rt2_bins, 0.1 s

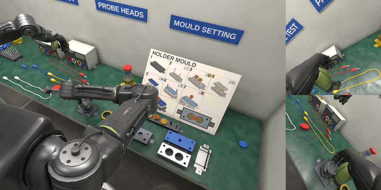R 415 67 66, 0 1 -100, 97 24 0, 37, tips 15 22 124, 21 74 125, 4 74 125, -12 69 122, -28 70 109. L 560 242 219, -1 -1 -100, -100 0 1, 53, tips 15 -13 124, 21 -81 126, 4 -81 125, -12 -82 122, -28 -84 109. Camera -38 -373 738, 65 20 -73, 31 -95 2

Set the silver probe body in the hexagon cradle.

0 128 128 127 128 128 128 197 128 128 128 128 128 128 128 128 128 128 128 128 128 128 128 128 128 128 128 128 128 113 128 128 128 128 128 128 128 128 128 128 128 128 128 128 128
